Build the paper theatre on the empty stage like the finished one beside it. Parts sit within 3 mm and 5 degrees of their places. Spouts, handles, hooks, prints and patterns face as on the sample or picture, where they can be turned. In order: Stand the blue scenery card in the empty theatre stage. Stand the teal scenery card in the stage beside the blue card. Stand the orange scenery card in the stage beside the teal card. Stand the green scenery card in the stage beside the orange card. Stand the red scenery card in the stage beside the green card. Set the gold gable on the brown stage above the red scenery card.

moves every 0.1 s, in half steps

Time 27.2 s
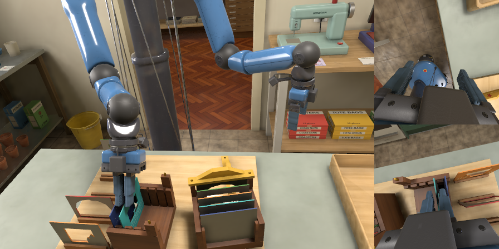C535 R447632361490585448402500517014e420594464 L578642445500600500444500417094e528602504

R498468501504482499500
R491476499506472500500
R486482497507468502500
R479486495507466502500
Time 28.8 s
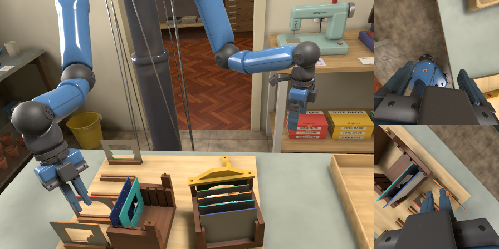C535 R423628358523595478434499425014e404586449 L578642445500600500444500417094e528602504

R464508496506466504500
R464512496506466504500
R467512497507464506500
R469512496507464506500
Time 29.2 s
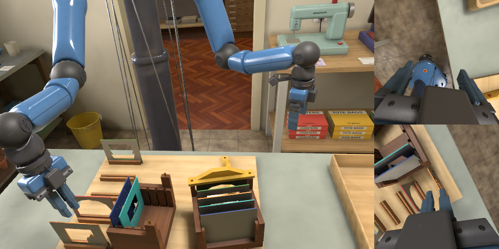C535 R415631357524596489456501410014e400580443 L578642445500600500444500417094e528602504

R471512498507466506500
R478510499504468505500
R485510501504472505500
R492508501502480506500
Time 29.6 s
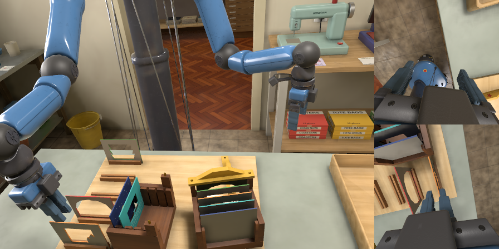C535 R410633357522597499480504402014e399573437 L578642445500600500444500417094e528602504

R496506499501486504500
R498504501501492502500
hold
hold
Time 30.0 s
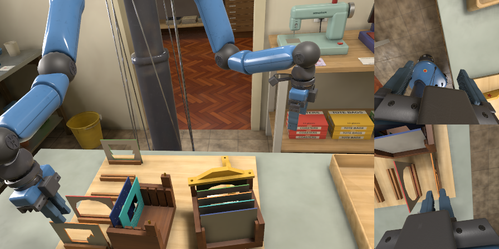C535 R410634357521598501486504401014e399572436 L578642445500600500444500417094e528602504

R500512500499500498500
R499526498497500499500
R499532498
R500534500
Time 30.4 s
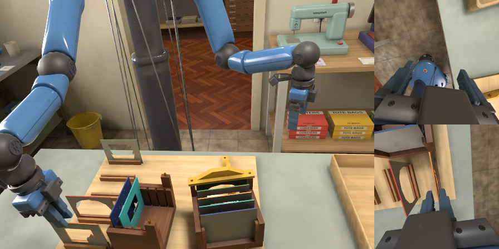C535 R409639356521598500486503401014e399571436 L578642445500600500444500417094e528602504

R500528500
R501522502
hold
R500502500
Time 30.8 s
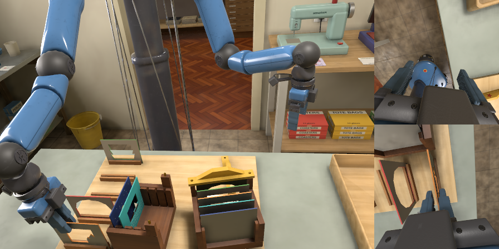C535 R410644356521598500486503401014e399570435 L578642445500600500444500417094e528602504

hold
hold
R500498500500500500486
hold
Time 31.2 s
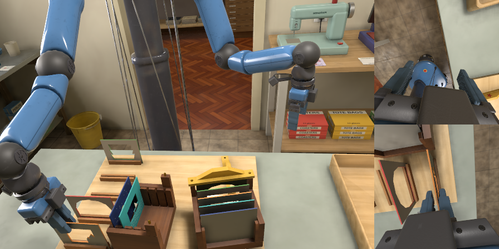C535 R410644356521598500486503401012e399570435 L578642445500600500444500417094e528602504

hold
hold
R500496500
R500482500
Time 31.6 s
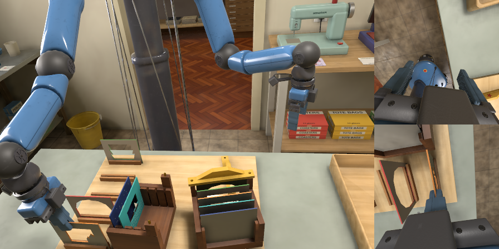C535 R410643356521598500486503401001e399570435 L578642445500600500444500417094e528602504

R500466500
R500452500500508500500
R502442499498518501500
R504444499498526501500
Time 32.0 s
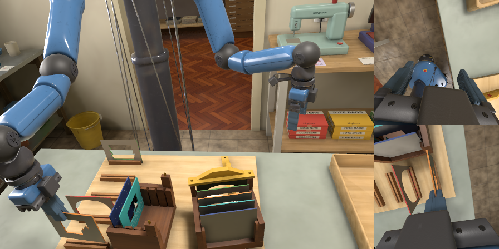C535 R410632356521598497477502403001e399573437 L578642445500600500444500417094e528602504

R504452501499532503500
R510456503499536503500
R514458503498536501500
R521456505498534501500
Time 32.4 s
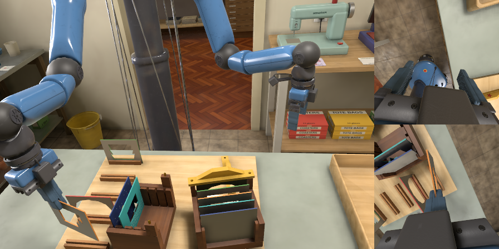C535 R412622356518598491452500412001e401577441 L578642445500600500444500417094e528602504

R528454507500534500500
R533456509500536500500
R538456510500536500500
R541458513500536500500
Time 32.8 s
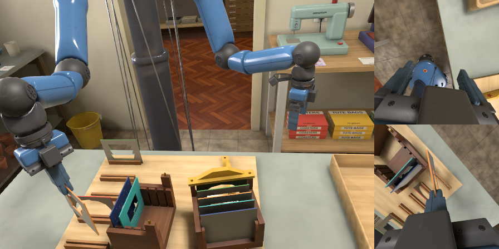C535 R420613358514598486430500428001e405579442 L578642445500600500444500417094e528602504

R542462515498536501500
R542466517499536498500
R544470516499534498500
R547474517500534500500
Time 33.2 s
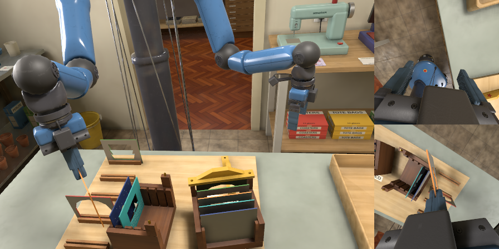C535 R430605362510598481413499450001e410581444 L578642445500600500444500417094e528602504

R549478518500536500500
R552484519499536498500
R554490521499536498500
R552498521501536497500
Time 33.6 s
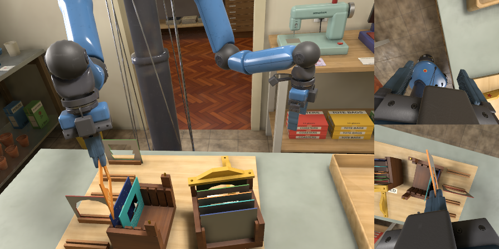C535 R441602366505598479403500476001e417581446 L578642445500600500444500417094e528602504

R551506522502534499500
R545514520500534500500
R540520517500536500500
R531526516500534500500
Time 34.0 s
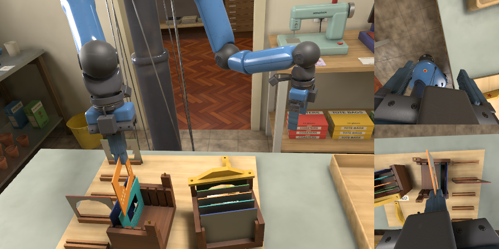C535 R451606370500598479400500503001e424582449 L578642445500600500444500417094e528602504

R526528514500528500500
R519532510499522498500
R511532507500514500500
R506520504500506500500
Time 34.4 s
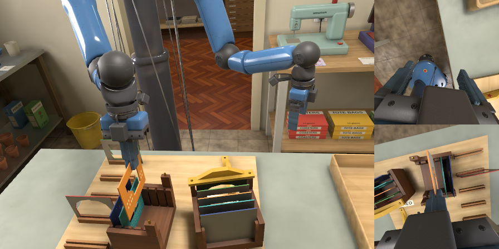C535 R455613372496598479401500517001e426584452 L578642445500600500444500417094e528602504

R501506502
hold
hold
R500512500500502500500
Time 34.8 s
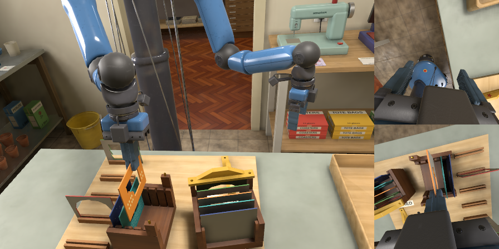C535 R455613372497598479402501517001e426584453 L578642445500600500444500417094e528602504

R500524500
R500528500
R500526500501500502500
R500522500
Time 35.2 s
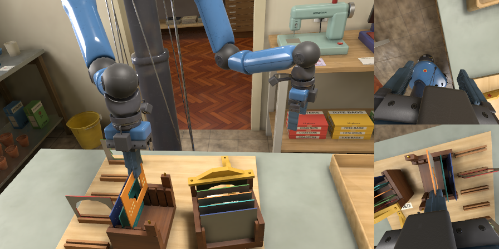C535 R455620372496598480402500518001e425585454 L578642445500600500444500417094e528602504

R501518502
R499524503
R498532501
R500540500
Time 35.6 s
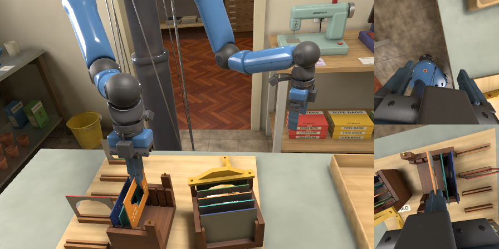C535 R455626372496598479402500518001e425586455 L578642445500600500444500417094e528602504

R500544500
R500546500
R500542500
R498532501
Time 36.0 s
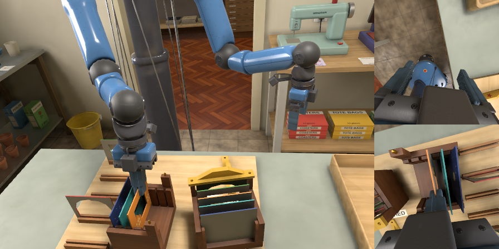C535 R455636372496598480402499518001e424587456 L578642445500600500444500417094e528602504

R499522503
R501512502
R500504500
hold
hold
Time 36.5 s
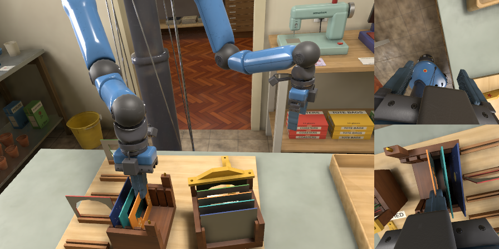C535 R455638372496598480402500518001e424588456 L578642445500600500444500417094e528602504

R500500500500500500513
hold
hold
hold
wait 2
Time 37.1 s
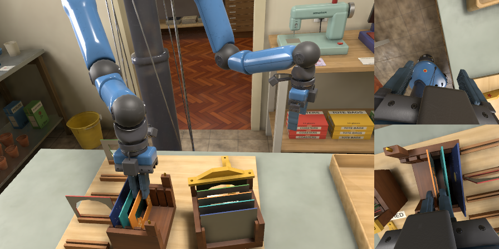C535 R455638372496598480402500518014e424588457 L578642445500600500444500417094e528602504

R500488500
R500468500
R498458501500496500500
R497462503497488499500
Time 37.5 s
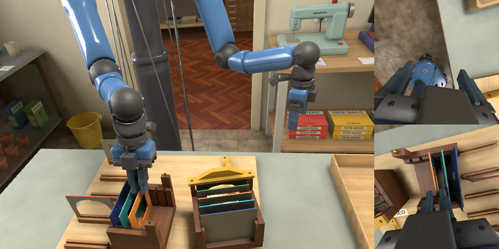C535 R455632372496598479401500517014e424588456 L578642445500600500444500417094e528602504

R496470512496480499500
R492476524496472499500
R487482535493466498500
R482488545492464496500
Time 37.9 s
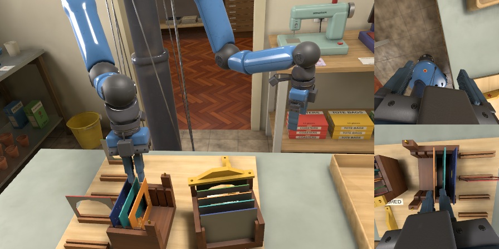C535 R453627377502597475400501497014e421593462 L578642445500600500444500417094e528602504

R482492551494464496500
R481496554494464496500
R479500554494466496500
R479502554494466496500
